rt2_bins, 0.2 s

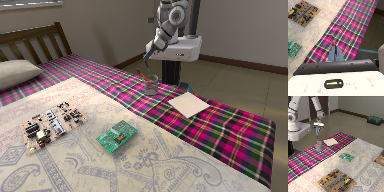R 384 -25 219, 10 -66 -74, -97 -23 7, 5. Camera 994 228 455, -73 -35 -59, -37 92 -8

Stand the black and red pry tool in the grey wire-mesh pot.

0 128 129 123 128 128 128 255
